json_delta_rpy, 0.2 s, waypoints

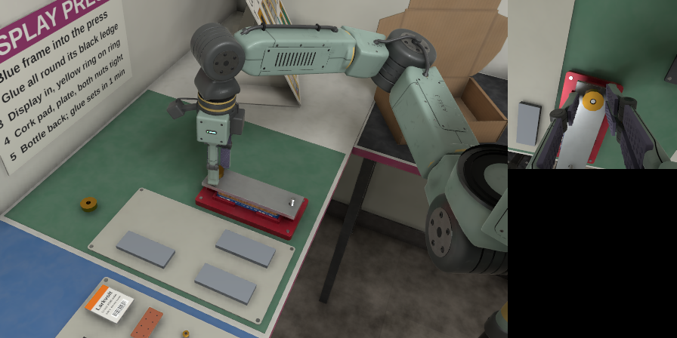R 663 71 62, 0 0 -100, 55 -84 0, 38. Base. Camera 222 516 661, 45 -57 -69, -75 -66 6

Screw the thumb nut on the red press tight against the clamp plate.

{"arm": {"position": {"x": 0.9, "y": 0.4, "z": 0.0}, "rotation": {"roll": 0.0, "pitch": 0.0, "yaw": 15.0}}}
